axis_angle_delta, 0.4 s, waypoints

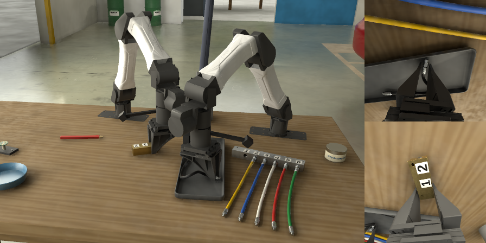R 315 -91 862, 0 0 -100, -84 -53 0, 34. L 432 137 867, 1 4 -100, 97 -23 0, 19. Camera 1331 275 1420, -89 -23 -40, -26 97 1

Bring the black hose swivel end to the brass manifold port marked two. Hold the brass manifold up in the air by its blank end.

right position: -0.1 -0.1 0.0; rotation: -0.39 0.91 -0.15 0.1; gripper: 2.0
left position: 0.1 0.0 -0.1; rotation: -0.36 -0.77 -0.52 0.3; gripper: 1.0
